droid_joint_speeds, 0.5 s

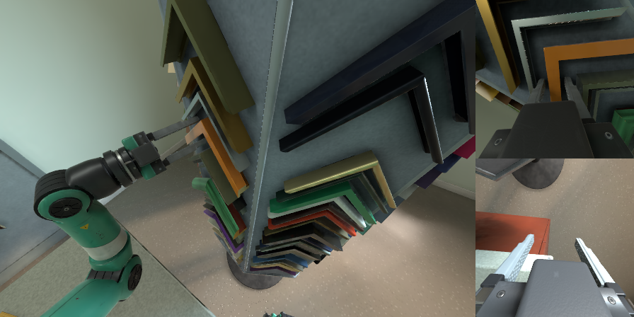R joints -20 29 26 0 -55 20, 327 -82 981, 0 0 -100, 0 -100 0, 80. L joints 32 37 134 -132 84 128, 470 284 1638, 96 -27 0, -19 -68 -71, 37. Torso joints 641. Base. Camera 266 44 1878, 56 38 -73, 56 -83 0

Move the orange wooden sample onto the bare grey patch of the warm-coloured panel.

[0.00, 0.00, 0.00, 0.00, 0.00, 0.00, 0.00, 0.00, 0.00, 0.00, 0.00, 0.00, 0.00, 1.00, 0.000, 0.000, 0.000, 0.000]
